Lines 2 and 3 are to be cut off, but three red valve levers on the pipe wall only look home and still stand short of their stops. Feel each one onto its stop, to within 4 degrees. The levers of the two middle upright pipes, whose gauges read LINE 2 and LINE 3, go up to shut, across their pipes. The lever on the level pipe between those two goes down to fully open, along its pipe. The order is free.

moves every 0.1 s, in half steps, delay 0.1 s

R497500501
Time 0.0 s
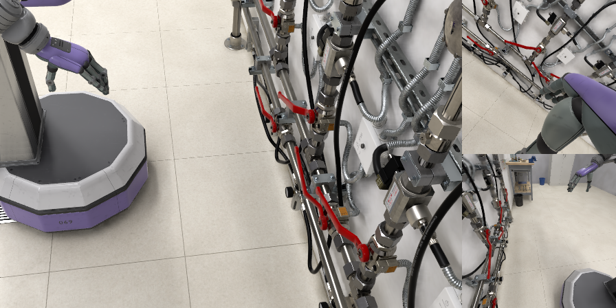C548 R423685461500600500599500515093t515490622i521603619m504605623r487605619l472601598e387636477

R497504501
R498514499e528514504
R498526499e528526504
R498538499e528538504
R497546501e526546504
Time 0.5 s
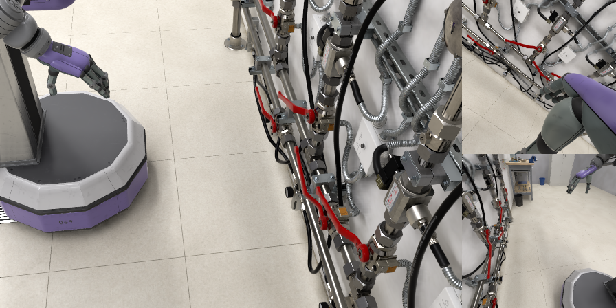C548 R423689461500600500599500515093t515490622i521603619m504605623r487605619l472601598e387639477

R497558501e526556504
R497562501e526560504
R498560499e526556504
R498546499e526544504
R497536501e526538504
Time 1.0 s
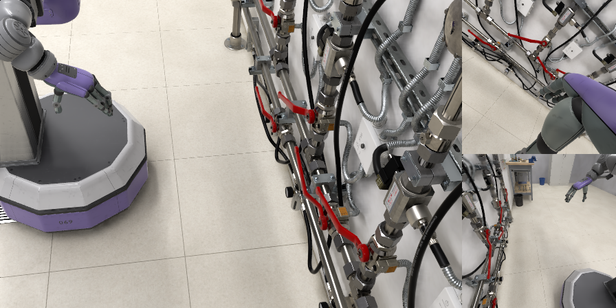C548 R423703461500600500599500515093t515490622i521603619m504605623r487605619l472601598e387652477

R497540501e526540505
R497542501e526542504
R498544499e525544503
R498544499e525544503
R498544499e525544503
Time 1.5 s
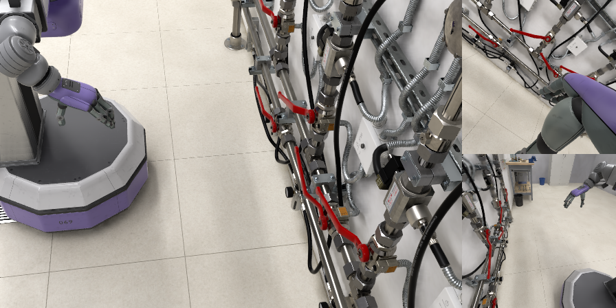C548 R423713461500600500599500516093t515490622i521603619m504605623r487605619l472601598e387662477

R497544501e524544505
R497548501e524548505
R497550501e522550504
R498546499e525546503
R498540499e525542503
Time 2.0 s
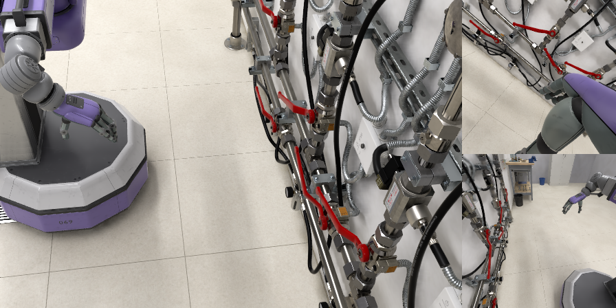C548 R423725461500600500599500516093t515490622i521603619m504605623r487605619l472601598e388674477

R498532499e525534503
R497520501
hold
hold
hold
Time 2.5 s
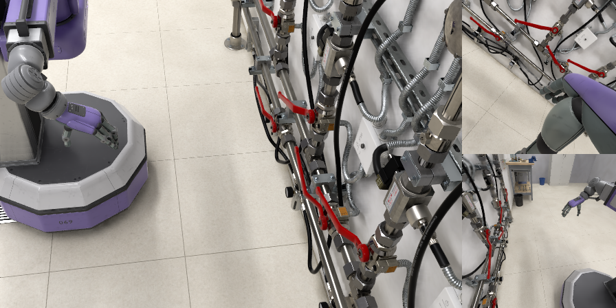C548 R423730461500600500599500516093t515490622i521603619m504605623r487605619l472601598e388681477

hold
R514510509503508499500t500503500i500498501m500497500r500497500l500498501
R533516519507518498500t500506500i500495502m500494500r500494500l500496502
R556524534511530498500t500509500i500492503m500491500r500491500l500494503
R572528542518538498500t500510500i500490503m500489500r500490500l500494503
R582532550526542499500t500511500i500489502m500489500r500489500
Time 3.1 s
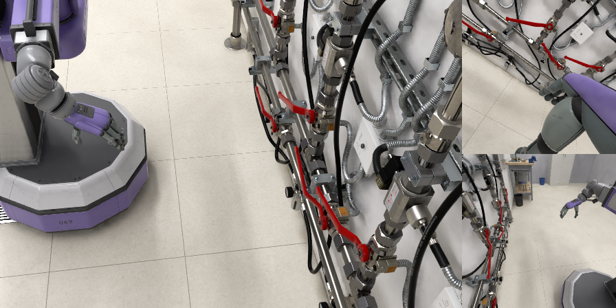C548 R429733464501600504600499504088t515496622i521599621m504600623r488599620l472598600e392683481

R589532553532542499500t500511500i500489502m500489500r500489500l501495502
R590530555535542498500t500511500i500489501m500489500r500489500l501494502
R590530557539542498500t500509500i500494500m500489500r500489500l500494502
R589530559539542498500t500506500i500495500m500495500r500496500l500495502
R589528559539540500500t500505500m500495500r500496500l500496502
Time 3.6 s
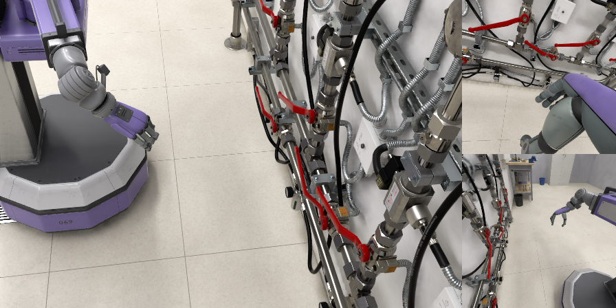C548 R452740479507595531595504468056t515512622i521582623m504582623r488583620l472589604e407691491

R591528560540540500500i499500500m500499500r500498500l500495502
R589528559540540500500i500495500m500496500l500493502
R588528561538542501500t500496500i500501500m500499500l501500500
R587528563538542501500t500499500i500498500l500499500
R587528563538542501500t500501500m500499500l500498500
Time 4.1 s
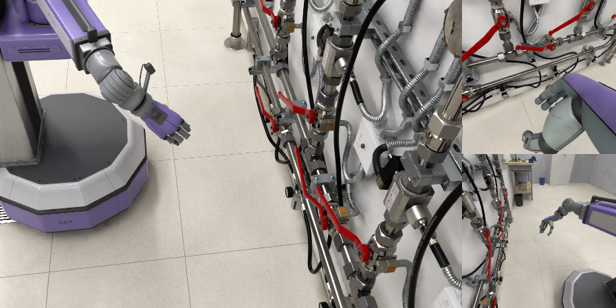C548 R476747495521580557578521441047t515516622i521579623m504577623r488579620l472582606e423698501

R586530562538542501500t501516497i500492499m500496499
R586530562536544501500t500501500i500501500m500501500l500502500
R587530563537544499500t500498500i500499500m500501500l500501500
R587528565539544500500t499494501i500502500l501497501
R586530567540544500500m500501500l500497501
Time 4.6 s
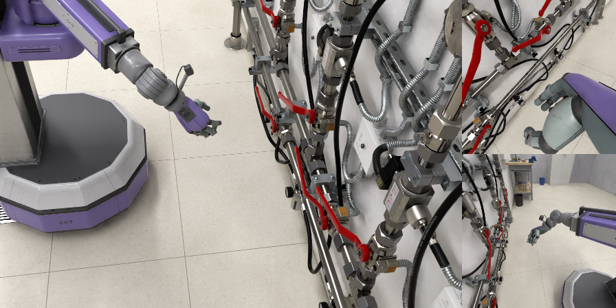C548 R499753511543560568553544427042t515520622i521577623m504577623r488579620l472582606e439707513

R586530567539544500500
R587530565539544500500
R587530565539542498500
R586532567541542498500
R587532569542542497500
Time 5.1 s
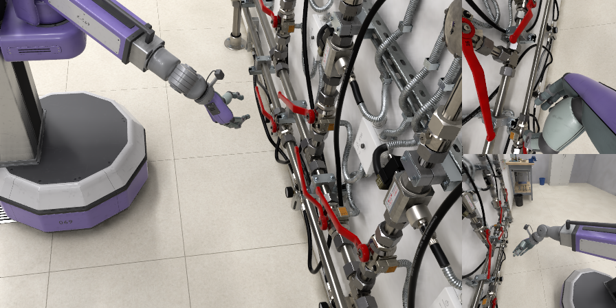C548 R522759528568537563526569432045t515517622i521577623m504578623r488579620l472579607e454715528

R586530567539542498500
R584528561534536496500
R580524556527526497500
R573518545518516498500
R563514532
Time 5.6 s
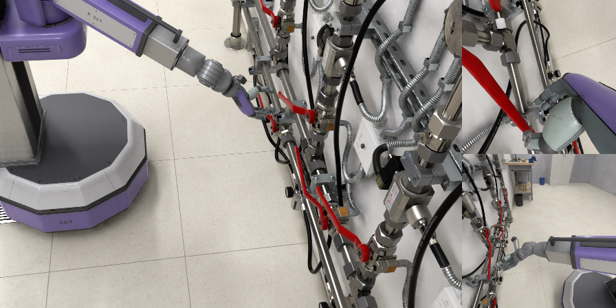C548 R544766544587517547509587452045t515517622i521577623m504578623r488579620l472579607e471724544

R549508523
R537506516
R521504508
hold
hold
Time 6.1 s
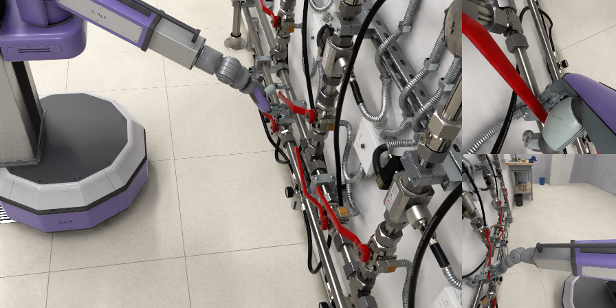C548 R556768550588516544507589455045t515517622i521577623m504578623r488579620l472579607e483726549

R498500499
hold
R498494506
R494482515
R492468521504500500500
R492460522508500501500
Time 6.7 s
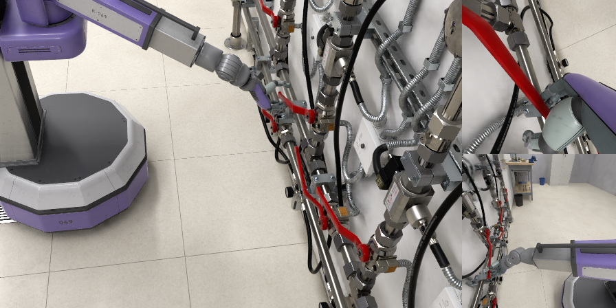C548 R556765552588516544507589455045t515517622i521577623m504578623r488579620l472579607e482725550

R493458519514498503500
R494452517520498503500r500492499
R496444518525500503500i500489501r499488500l501500500
R494440515525502503500i500485501m500493499r499486500
R495440513525500503500i500483501m500491499r499481500
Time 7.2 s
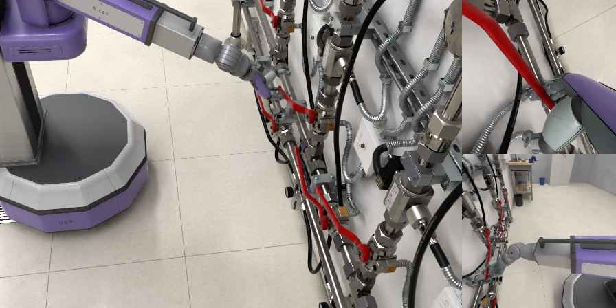C548 R555756555588511547505595468054t515517622i522589622m504584623r488592619l472580607e481717550

R496442511524500505500i499480500m500490499r500479499
R496446509519500505500i499478500m500489499r500477499
R497452507514500503500i499477499r500477498
R498464506i499478499m500491499r500476497
R499476504504500501500i499479498r500476496
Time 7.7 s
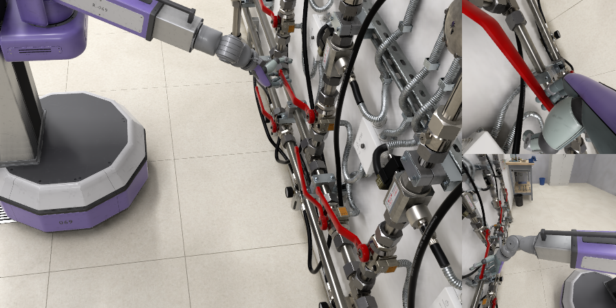C548 R555745557587505548504599483047t515517622i521582623m504577623r487585620l472580607e481709547

Ri499479498m500494499r500476495
R497486503r501475495
Ri500479498m501495499r501474495
R497484503i500479498m501496499r501474494
R497480503i500478498m501497499r501473494
R497478503i500478497m500498499
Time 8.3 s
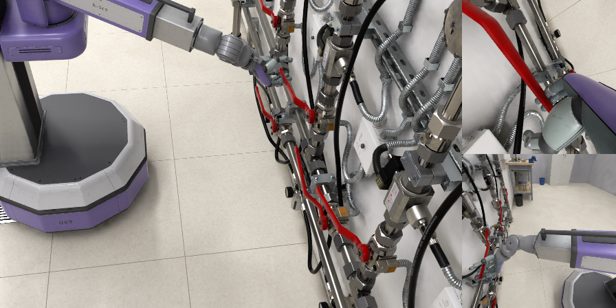C548 R555745557588505548504599484045t515518622i521580623m504575623r487583619l472580607e480708547

Rr501472493
R497478503i499476497m500498499r501471493
Rm500499499r501470493
Ri499476497r501469492
Rr501468492
R497488501i500475496m500499500
R498504499i500474496r502467491
R493520495m500501501r502467491
R486526491m500502501r502471491
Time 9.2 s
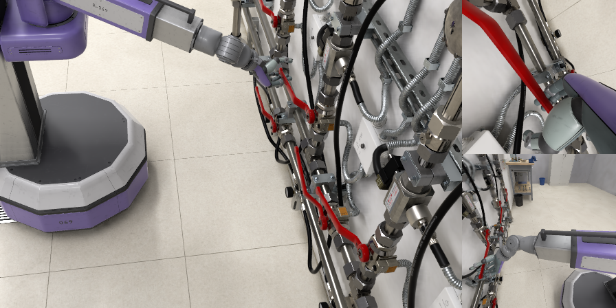C548 R555746557588504548504599484042t515518622i521573623m504575622r487578619l473580607e481710547

R470522482i499490498
R446512473i499499500r501481492
R440506460503502503500i499505501m500501500r501486494
R451510443507506505500i499506501r500508503
R472518427513510505500i500514502r499520507
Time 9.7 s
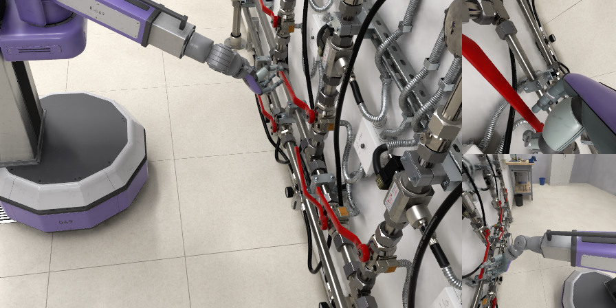C548 R546750552588505547503599484036t515518622i520560621m504577623r489550611l473580607e474713543

R491524409518516504500i501514502r499521507
R504528399521518506500i501511501r499515504
R508530394523520507500r499511502
R506530393523522507500
R506530393522522504500r500504500
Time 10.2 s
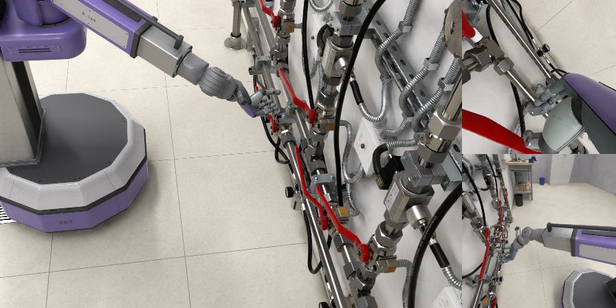C548 R544756529593502536498600500045t515518622i521577623m504578623r488574619l473580607e473718525

R506528393522522504500
R508528394523520507500
R508528394523520507500
R507528396521520506500
R512524406519520505500
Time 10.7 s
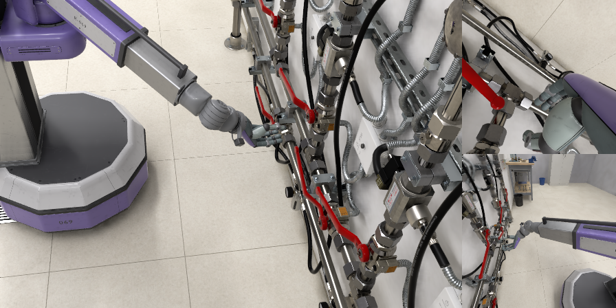C548 R547764501598501519494598521045t515517622i521577623m504578623r488578619l473580607e476726503

R521520427516516504500
R535514453510510502500
R547508477506506502500
R553504494
R548500503
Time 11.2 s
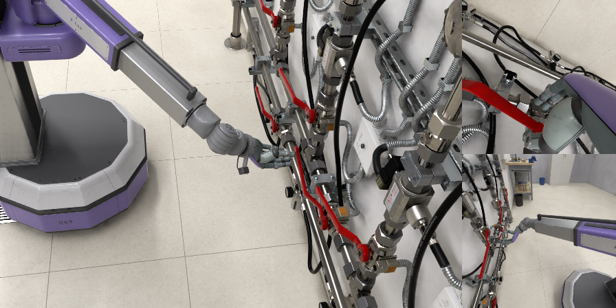C548 R554768484600503508495594534045t515517622i521577623m504578623r488578619l473580607e484730489

R531500503
hold
R502500501
hold
hold
R498514506
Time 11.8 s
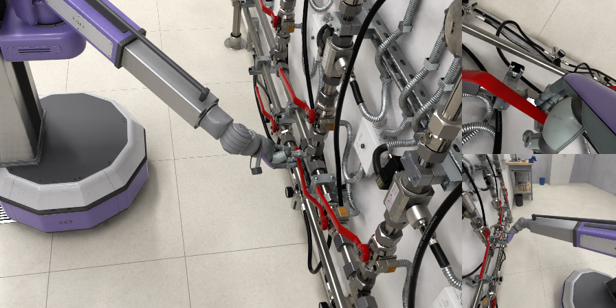C548 R561769485600503508494594534045t515517622i521577623m504578623r488578619l473580607e491730489

R496528511
R494536515498500499500
R494538515496502499500
R496542511490502498500
R496546509484500498500t500507499
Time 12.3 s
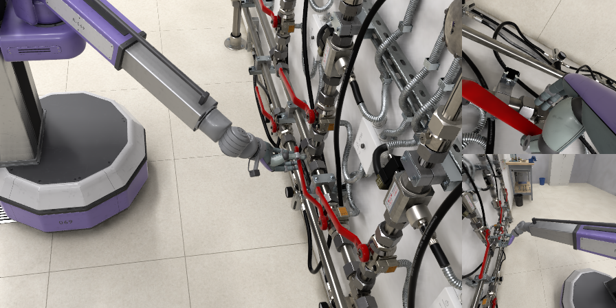C548 R561775487600502507496595532054t515509623i521577623m504578623r488578619l473580607e490736492

R496554509480498497500t500514498
R496562509477498498500t500521497
R497564507475500497500t500526496
R499562504475500497500t500529494
R499562502477500498500t500531493
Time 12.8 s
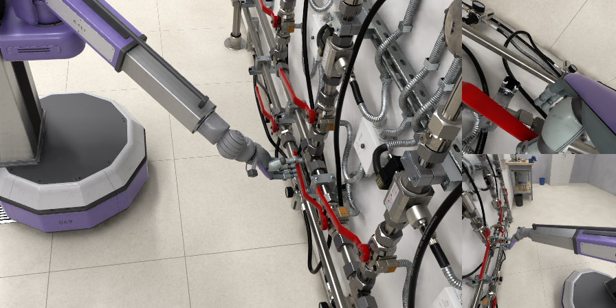C548 R561784488600500507499599513061t516501624i521577623m504578623r488578619l473580607e489744497

R498558499479500499500t499532492
R496552499485500499500
R496544500t498527493
R494532500498500499500t498525493
R498496499t498522494i500503500m500502500r500502500l500502500
